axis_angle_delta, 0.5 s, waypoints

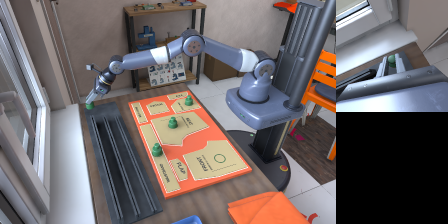R 861 -185 821, 67 -12 -74, -16 -99 2, 21. Base. Camera 846 807 1450, -29 -74 -61, -93 36 0

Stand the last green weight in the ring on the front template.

position: -10.8 12.6 4.9; rotation: -0.03 0.27 0.96 26.5; gripper: 0.0
base: 0.0 0.0 0.0
